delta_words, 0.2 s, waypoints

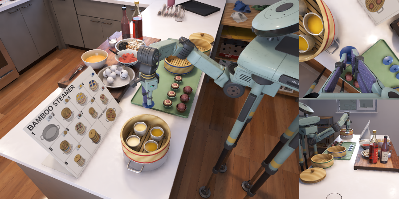R -4 654 690, 0 100 0, -42 0 91, 12. Base. Camera 809, 0 68 73, 100 0 0

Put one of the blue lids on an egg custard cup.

R right 14 up 19 near 53 tipaway 0 close 4 B500500500
